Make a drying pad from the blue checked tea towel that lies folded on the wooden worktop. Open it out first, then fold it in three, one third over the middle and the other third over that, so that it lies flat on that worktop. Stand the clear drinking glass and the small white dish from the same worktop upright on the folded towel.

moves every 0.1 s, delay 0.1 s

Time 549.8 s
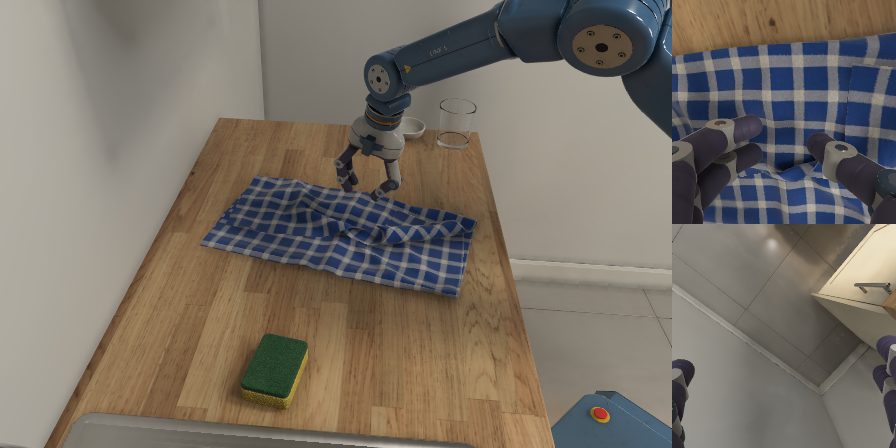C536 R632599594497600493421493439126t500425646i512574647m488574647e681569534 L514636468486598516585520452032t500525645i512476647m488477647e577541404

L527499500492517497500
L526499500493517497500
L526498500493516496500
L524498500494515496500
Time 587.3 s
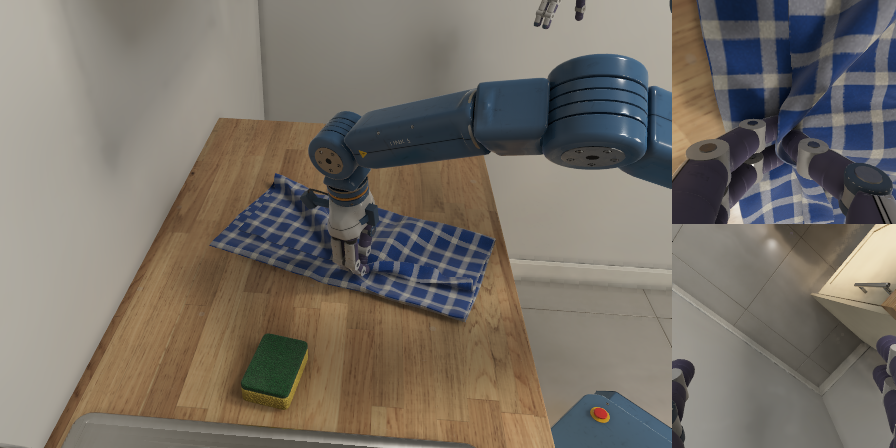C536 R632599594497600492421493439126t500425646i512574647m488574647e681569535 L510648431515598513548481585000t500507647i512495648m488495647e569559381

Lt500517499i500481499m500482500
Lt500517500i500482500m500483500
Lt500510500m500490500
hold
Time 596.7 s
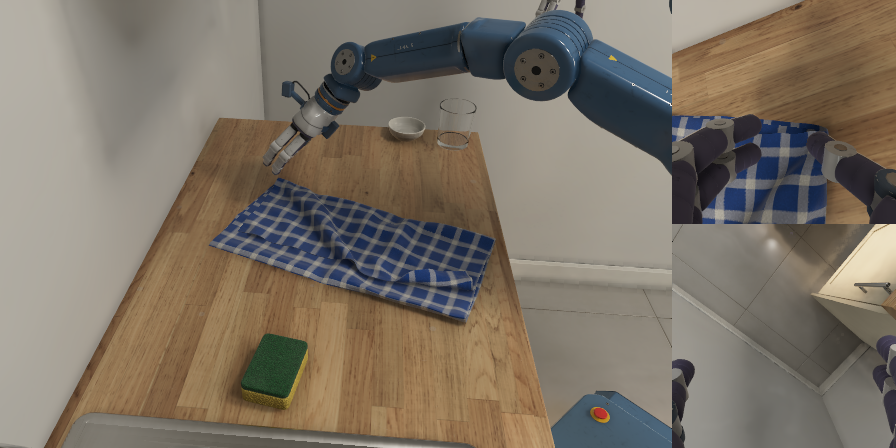C536 R632599595497600492421493439126t500425646i512574647m488574647e681569534 L475636490441581504538523590032t500525646i512476647m488476647e575564438

hold
hold
hold
L507503493
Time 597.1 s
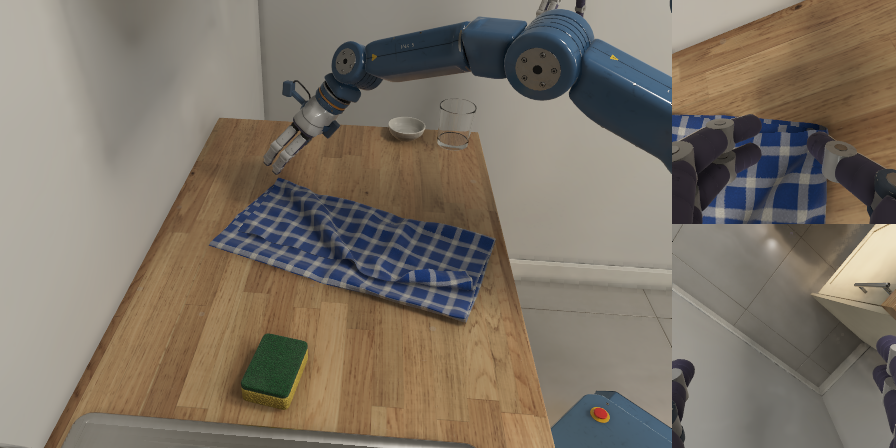C536 R632599594497600492421493439126t500425646i512574647m488574647e681569534 L475636490441581504538523590032t500525646i512476647m488476647e575564438

hold
L507502493500500500500
hold
hold
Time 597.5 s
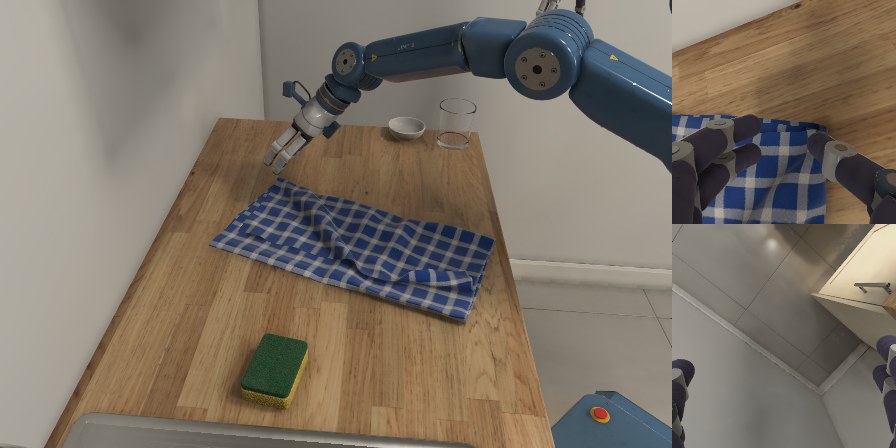C536 R632599594497600492421493439126t500425646i512574647m488574647e681569534 L475636490441581504538523590032t500525646i512476647m488476647e575563438

L512500488497503499500t500507500i500493500m500493500
L520500482495506497500
L527499477492509495500
L529499475489510494500
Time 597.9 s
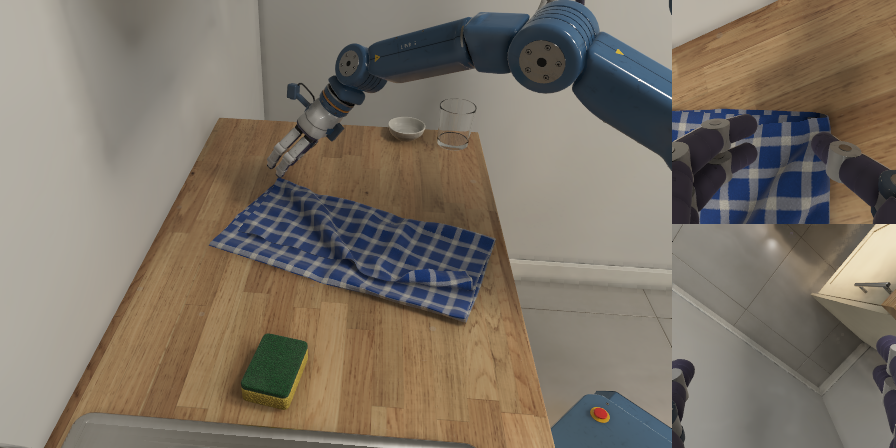C536 R632600595497600492421493439126t500425646i512574647m488574647e681569534 L479636487443582505543525587042t500530646i512471647m488471647e576559435

L530499475487510493500
L530500476486510493500
L529499477486510493500
L530499476486510493500
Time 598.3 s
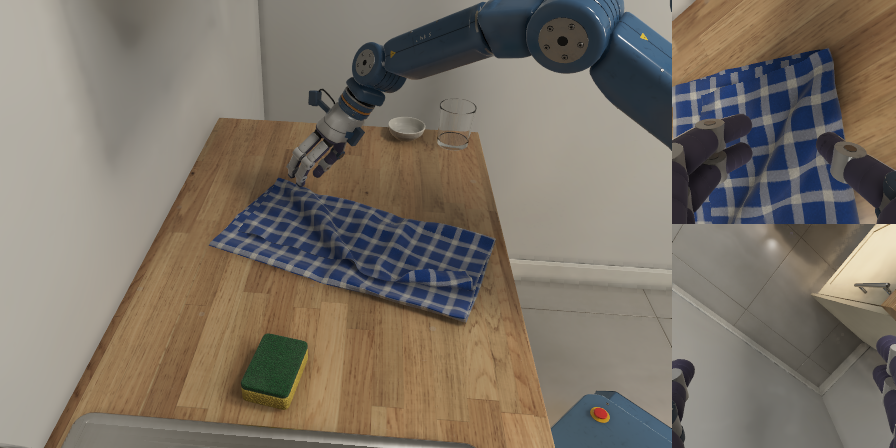C536 R632599594497600492421493439126t500425646i512574647m488574647e681569534 L490637479451587499558533574046t500532646i512469647m488469647e578550429

L529499476486510492500
L529500476486510492500
L528500477486510492500
L528500477486510492500
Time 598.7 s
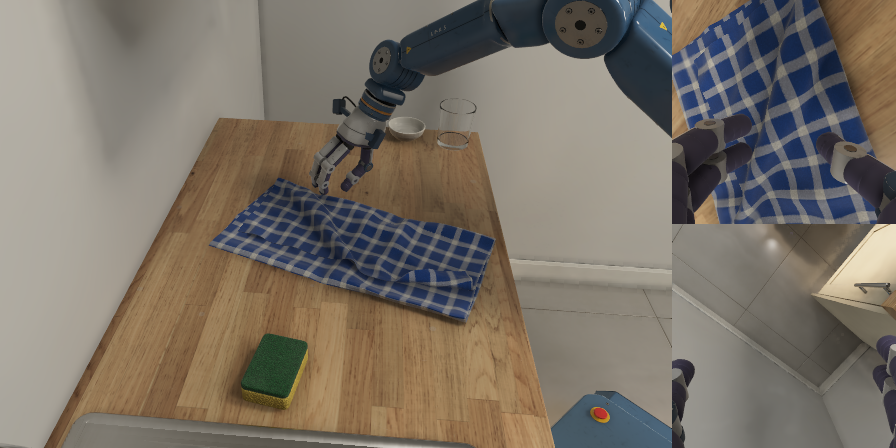C536 R632599594497600492421493439126t500425646i512574647m488574647e681569534 L502637471459591489572539557046t500532646i512469647m488469647e581544425

L529500477487511491500
L531500476488511491500
L532500474490512492500
L534500473490513492500
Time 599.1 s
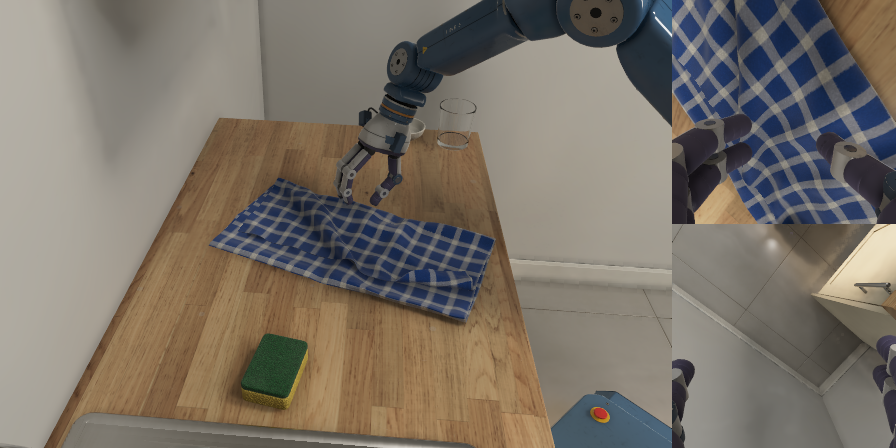C536 R632599595497600492421493439126t500425646i512574647m488574647e681569534 L514638462468592478585538537046t500532646i512469647m488469647e583539422

L534500473490514492500
L533500474489513492500
L530501476488511492500
L528501478487510492500
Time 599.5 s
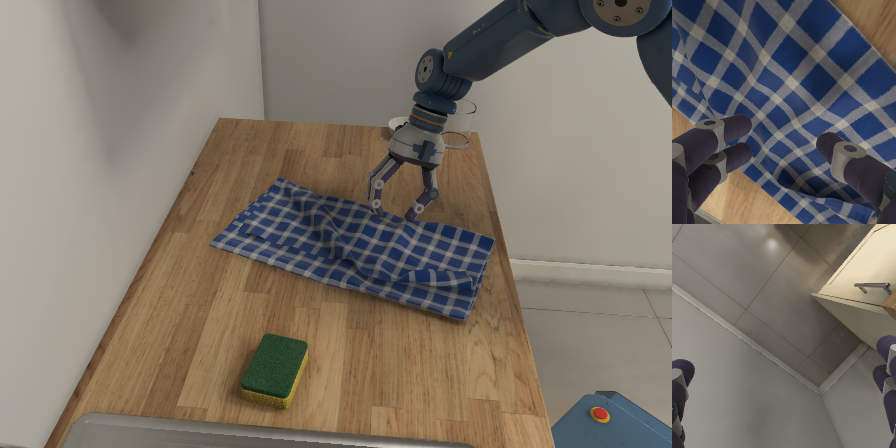C536 R632599594497600492421493439126t500425646i512574647m488574647e681569534 L528638453472592472594532514046t500532646i512469647m488469647e586534415

L527501480486510493500
L527500479485510494500
L526500480486509494500
L524500481487508493500
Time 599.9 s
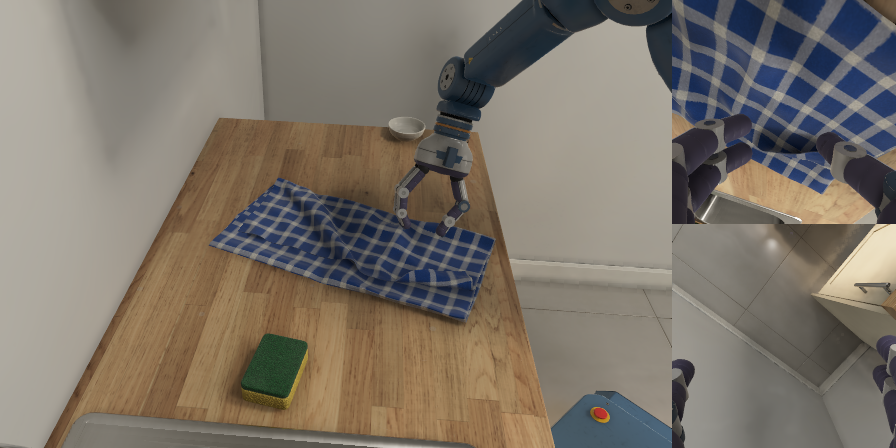C536 R632599594497600492421493439126t500425646i512574647m488574647e681569534 L539639445476588458597524494046t500532646i512469647m488469647e590531417

L520500484490506493500
L515500487493504494500
L509500491496502497500
hold
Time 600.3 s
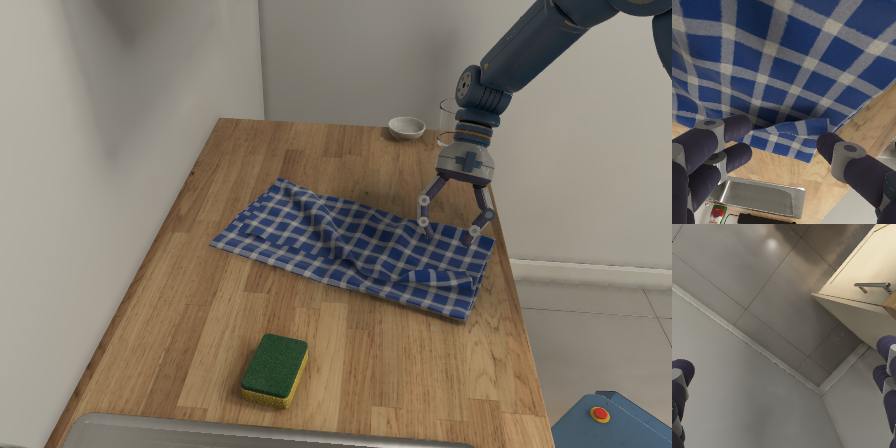C536 R632599594497600492421493439126t500425646i512574647m488574647e681569534 L547639439479583448597513481046t500532646i512469647m488469647e593530420

L501499498500500500500
hold
L501501498
L500510497
L500519497
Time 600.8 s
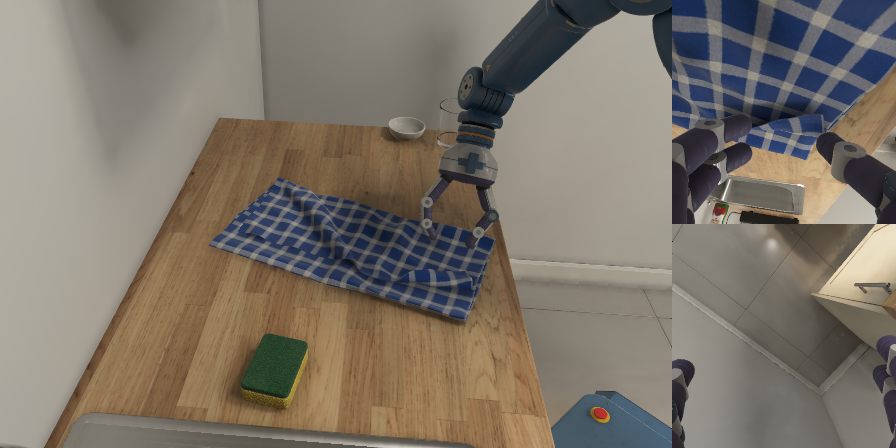C536 R632599594497600492421493439126t500425646i512574647m488574647e681569535 L548639438479582447597512480046t500532646i512469647m488469647e593530420

L499524497
L498522495
L497514490
L497505485
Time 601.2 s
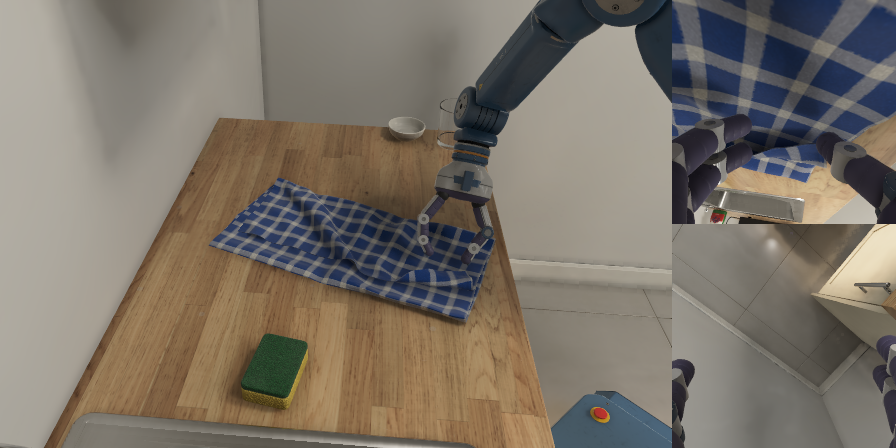C536 R632599595497600492421493439126t500425646i512574647m488574647e681569535 L547648438480582447597511480046t500532646i512469647m488469647e589535424

L497500482
L496499481
L496499481
L496499482
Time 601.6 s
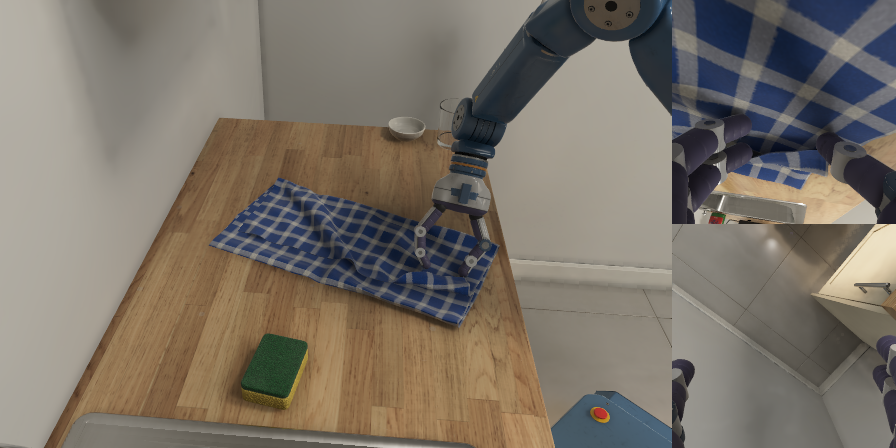C536 R632599594497600492421493439126t500425646i512574647m488574647e681569535 L546650432480582447597512480046t500532646i512469647m488469647e584536417

L496499482499500500500
L496498481
L496498480
L496498480
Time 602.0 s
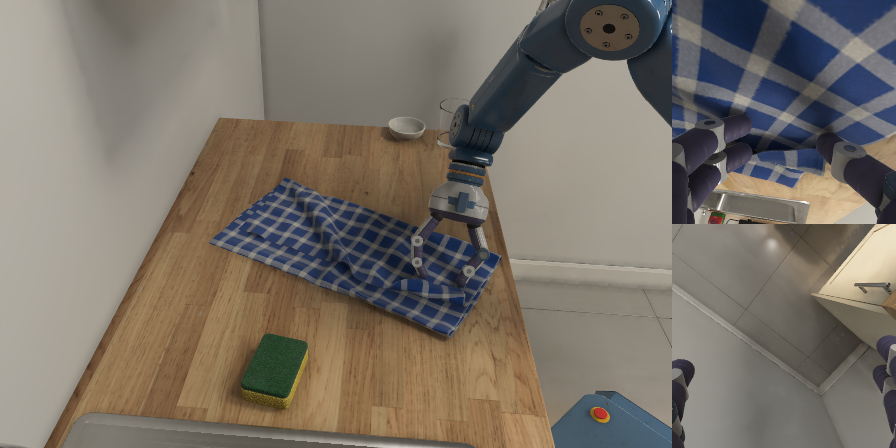C536 R632599595497600492421493439126t500425646i512574647m488574647e681569535 L544650426480582447597511480046t500532646i512469647m488469647e580538407

L496498480
L496496480
L497489481499499500500
L498479482
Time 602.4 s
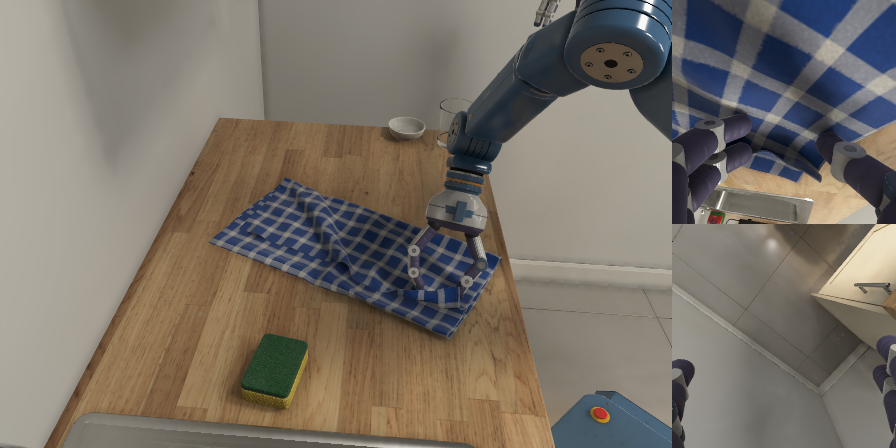C536 R632599594497600492421493439126t500425646i512574647m488574647e681569535 L542650420479582447597512480046t500532646i512469647m488469647e576542395

L499470485
L500467489
L501478492
L501491494
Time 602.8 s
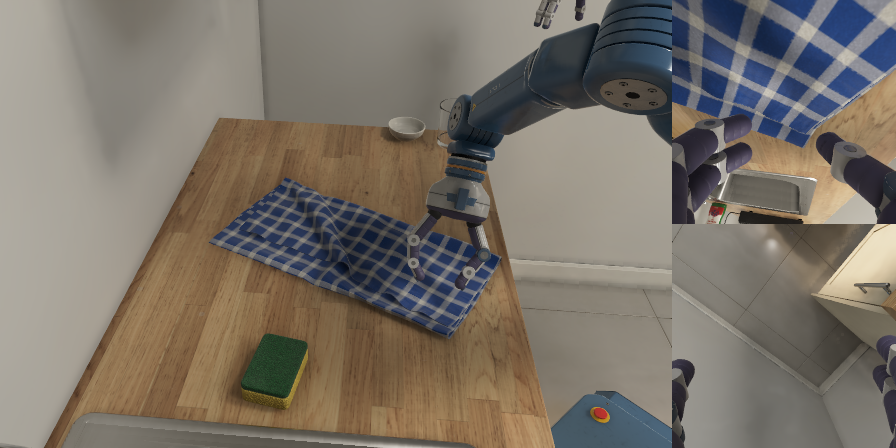C536 R632599594497600492421493439126t500425646i512574647m488574647e681569535 L540640416479582447597512480046t500532646i512469647m488469647e578543382

hold
hold
hold
L502498494
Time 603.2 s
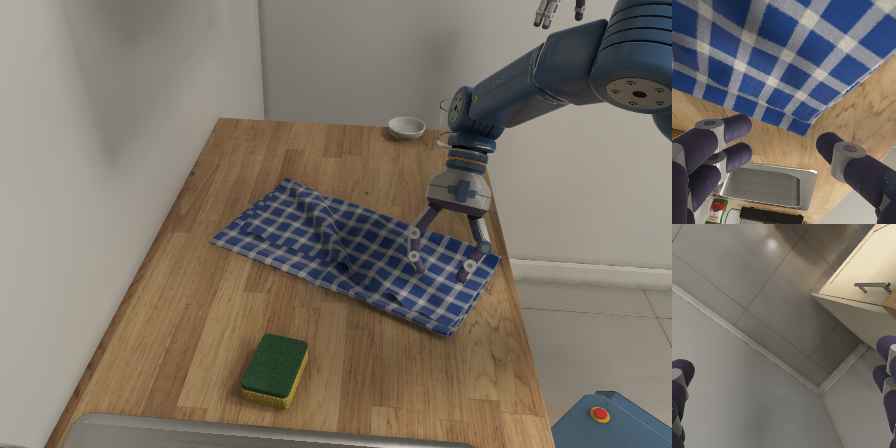C536 R632599595497600492421493439126t500425646i512574647m488574647e681569535 L540638416479582447597512480046t500532646i512469647m488469647e579542381

L502497494
L501497494
hold
hold
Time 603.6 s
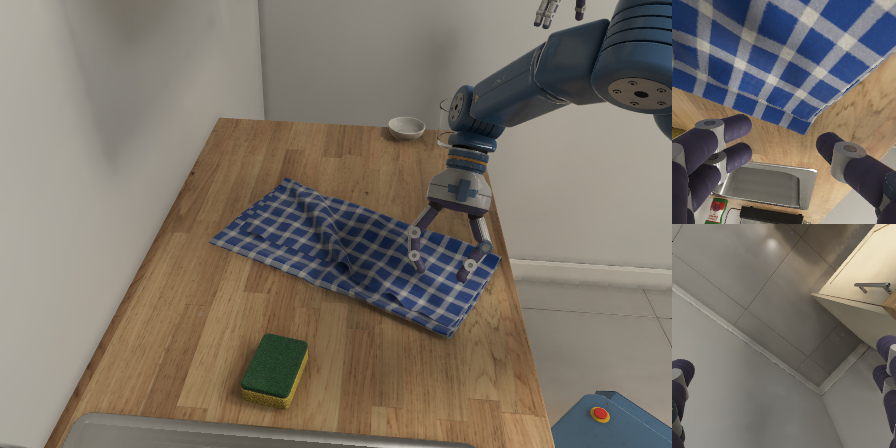C536 R632599594497600492421493439126t500425646i512574647m488574647e681569535 L540637416479582447597512480046t500532646i512469647m488469647e579542381

hold
L504496510501500498500t500505500i500495500m500495500
L507493527502500496500t500517500i500483500m500483500
L510491542504500493500t500528500i500472500m500472500
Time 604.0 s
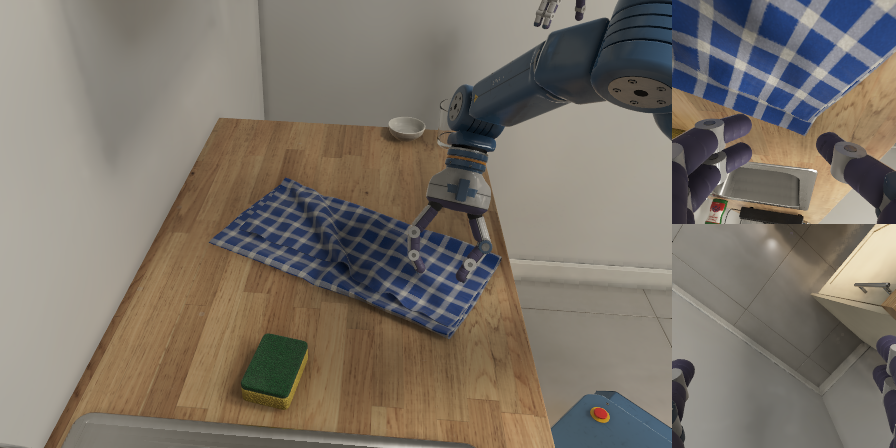C536 R632599594497600493421493439126t500425646i512574647m488574647e681569535 L540637417480583447597511480048t500533646i512468647m488468647e580540384

L513490550507500490500t500526499i500473499m500473499
L513489552510500489500t500517499i500483499
L512489551512500488500
L512490550514500488500
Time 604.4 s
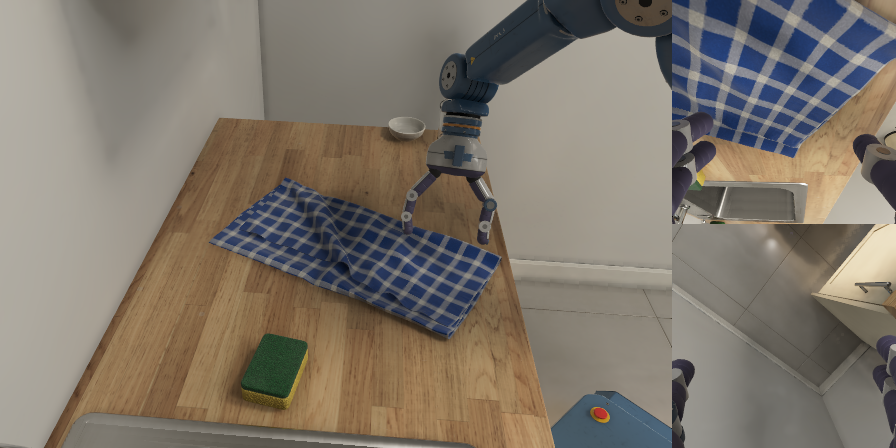C536 R632600595497600492421493439126t500425646i512574647m488574647e681569535 L545633437490588453598501481105t500562645i512440647m488440647e588530408

L512490551516501489500m500499500
L512490549518501492500
L512490547519501495500
L512489546517501497500
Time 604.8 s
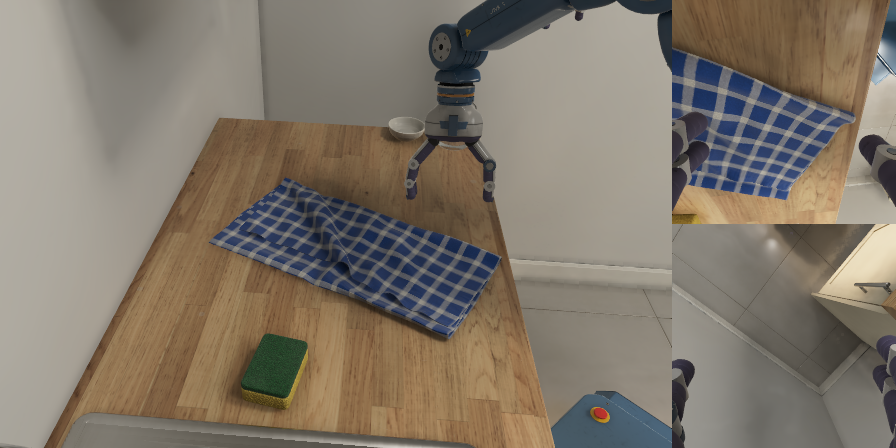C536 R632599595497600493421493439126t500425646i512574647m488574647e681569534 L549630459503596472597491478110t500564645i512438647m488437646e594528419

L513489548515501499500
L514489553513502501500
L514490554510502503500
L514490554507502503500
